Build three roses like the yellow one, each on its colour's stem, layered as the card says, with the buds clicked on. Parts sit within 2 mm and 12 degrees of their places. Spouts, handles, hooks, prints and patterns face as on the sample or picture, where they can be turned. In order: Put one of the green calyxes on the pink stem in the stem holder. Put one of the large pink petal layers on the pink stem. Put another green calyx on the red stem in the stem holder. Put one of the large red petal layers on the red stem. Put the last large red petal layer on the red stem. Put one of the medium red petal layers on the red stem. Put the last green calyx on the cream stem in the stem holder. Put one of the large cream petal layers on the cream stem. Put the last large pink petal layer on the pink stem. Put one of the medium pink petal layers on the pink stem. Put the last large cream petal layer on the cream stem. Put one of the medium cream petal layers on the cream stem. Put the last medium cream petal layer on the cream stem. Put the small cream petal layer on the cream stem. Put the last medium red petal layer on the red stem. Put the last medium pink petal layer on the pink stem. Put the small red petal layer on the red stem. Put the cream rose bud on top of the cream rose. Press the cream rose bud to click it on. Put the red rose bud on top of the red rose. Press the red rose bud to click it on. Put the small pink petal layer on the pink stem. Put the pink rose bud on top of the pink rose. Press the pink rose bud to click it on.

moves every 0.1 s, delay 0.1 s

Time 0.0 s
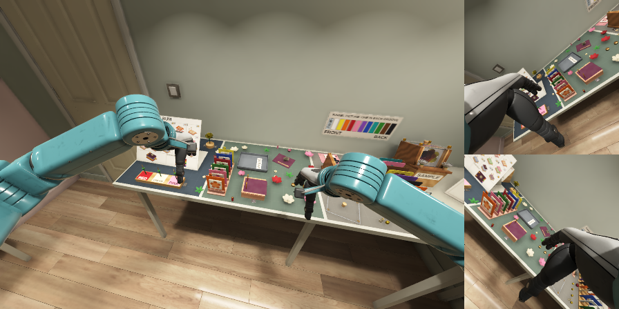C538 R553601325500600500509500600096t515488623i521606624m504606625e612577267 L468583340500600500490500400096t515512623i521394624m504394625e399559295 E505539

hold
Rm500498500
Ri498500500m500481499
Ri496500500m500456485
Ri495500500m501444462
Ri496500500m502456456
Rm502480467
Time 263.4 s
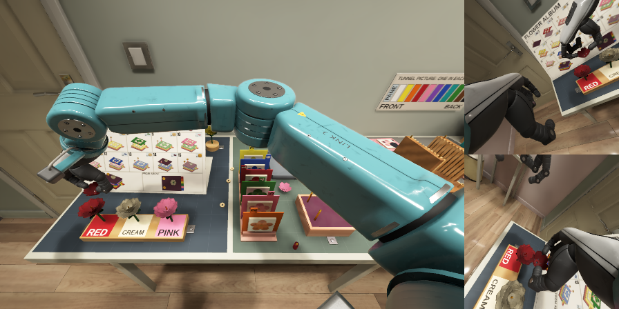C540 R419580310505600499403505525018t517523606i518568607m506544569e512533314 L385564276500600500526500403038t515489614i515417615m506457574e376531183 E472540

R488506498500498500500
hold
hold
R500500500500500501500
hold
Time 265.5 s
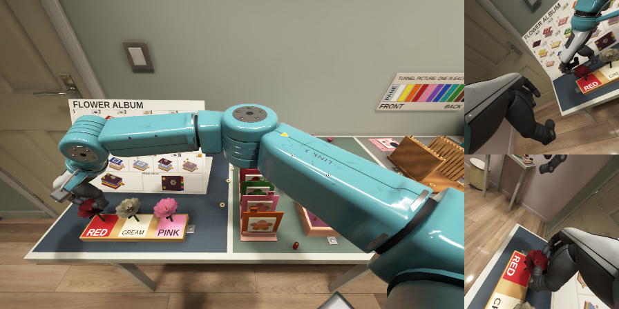C540 R413592308501600492402503521018t517523606i518568607m506544569e509542312 L385564276500600500526500403038t515489614i515417615m506457574e376531183 E472540

hold
hold
Ri500499500
Rt501500500i500499500
Rt500499500i500501500
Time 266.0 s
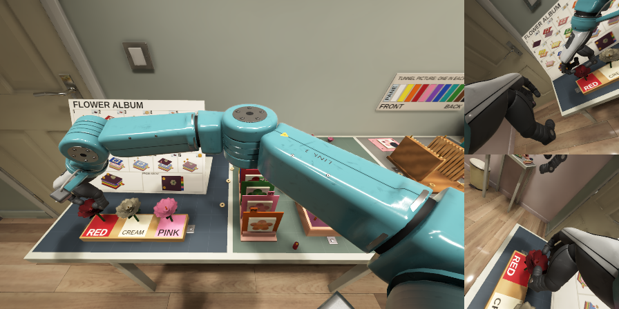C540 R413592308501600492402502521018t517523606i518568608m506544569e509542312 L385564276500600500526500403038t515489614i515417615m506457574e376531183 E472540

Rt500498500i500502500
Rt499497500i500503500
Rt499494501i499508500m500500502
Rt499494501i499508500m500500504
Ri499507500m500500504
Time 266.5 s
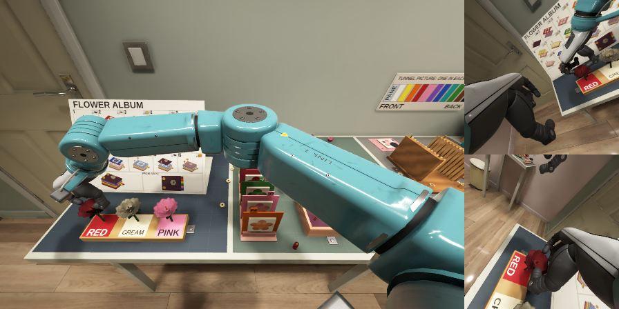C540 R413592308501600492402502521025t516518607i517573608m506543570e509542312 L385564276500600500526500403038t515489614i515417615m506457574e376531183 E472540

Ri499503500m500500503
Rm500500502
R500499500
hold
R500498500
R500496500
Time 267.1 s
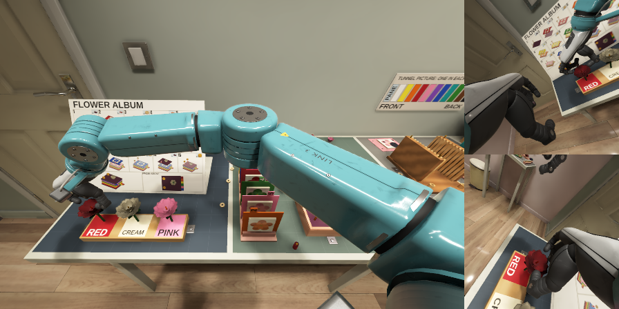C540 R413591308501600492402502521030t516515607i516578608m506543574e509542312 L385564276500600500526500403038t515489614i515417615m506457574e376531183 E472540

R500494500
R500492500
R500490500
R500487500
R504486500
